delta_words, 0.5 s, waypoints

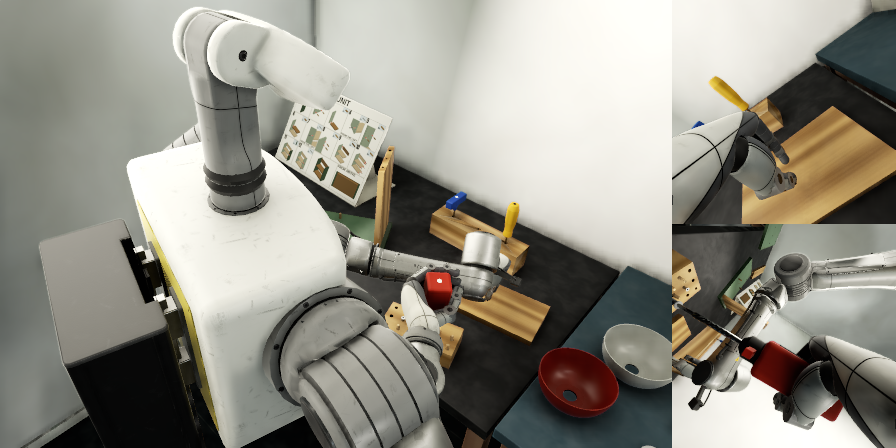R 213 660 676, 79 1 61, -60 -15 78, 0, tips 17 39 130, 22 57 131, 6 48 129, -11 56 129. L 390 930 930, 0 100 2, -59 2 -80, 5, tips 16 -35 134, 17 -66 135, 7 -47 80, -11 -43 71. Base. Camera 1736, 0 61 79, 100 0 0

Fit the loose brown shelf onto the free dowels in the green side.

R right 0 tipaway 0t493521493i499488496m500499500r500498500 L right 13 down 1 near 2 ccw 1 open 1t500500500i499499500m500500500r500500500 B500500500
